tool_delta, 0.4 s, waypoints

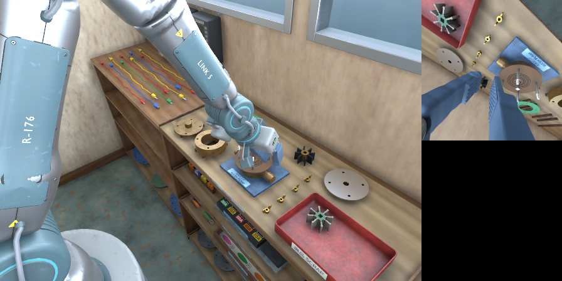R 109 527 557, 40 86 32, -79 15 59, 20. Base. Camera 676, -5 64 77, 100 8 0

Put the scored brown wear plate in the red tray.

R485567486524467464500 B500500500
